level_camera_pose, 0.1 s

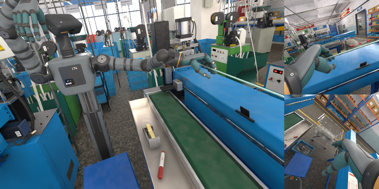R -369 -5 602, 0 100 0, 20 0 -98, 96, tips 15 -12 123, 21 106 124, 4 106 125, -13 107 122, -28 104 102. L 265 236 638, 54 76 -36, -84 51 -18, 14, tips 15 -32 124, 21 -62 126, 4 -61 125, -13 -62 122, -27 -64 109. Camera 1420, -6 42 91, 99 14 0
R408499401500600500520500402096t500500500i500500500m500500500r500500500l500500500 L566559409554576464416551482014t500500500i500500500m500500500r500500500l500500500

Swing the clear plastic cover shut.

R408499400 L558563408562570465422561483014i500501500
